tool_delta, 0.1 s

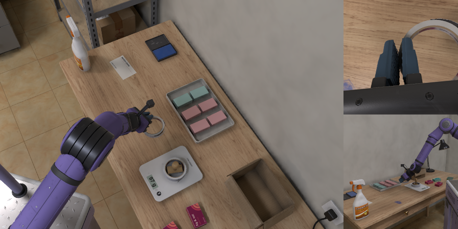R -33 1284 704, 50 68 53, 73 1 -69, 8. Camera 1415, 4 87 49, 100 -5 0

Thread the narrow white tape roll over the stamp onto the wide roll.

R499552487491500509492
